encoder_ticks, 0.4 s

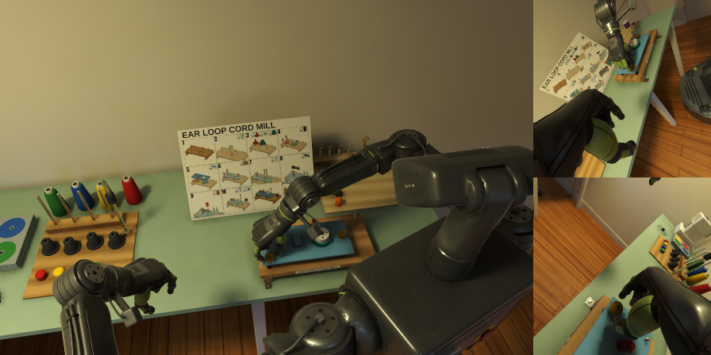R joints 82 12 -95 98 76 -48 9, 386 135 869, 0 0 -100, 16 99 0, 18, tips 15 24 124, 15 71 126, 6 43 74, -10 41 65, -21 39 60. L joints 76 99 -67 103 127 -80 -62, 332 432 996, -1 -1 -100, -40 92 0, 25, tips 15 -19 125, 15 -74 125, 7 -44 74, -10 -41 66, -21 -39 60. Torso joints 380. Base. Camera -144 405 1770, 63 -32 -71, -48 -88 -3
2985,2179,968,3168,2913,1500,2156,18,15,24,124,15,71,126,6,43,74,-10,41,65,-21,39,60,2907,3171,1280,3215,3490,1137,1340,25,15,-19,125,15,-74,125,7,-44,74,-10,-41,66,-21,-39,60,380,0,0,2048

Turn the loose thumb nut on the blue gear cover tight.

2932,2128,1034,2990,3219,1377,1545,11,16,28,125,15,64,126,6,44,74,-10,41,65,-21,39,59,2908,3171,1281,3216,3490,1137,1340,25,15,-19,124,15,-74,125,7,-44,74,-10,-40,65,-22,-39,59,380,0,0,2048
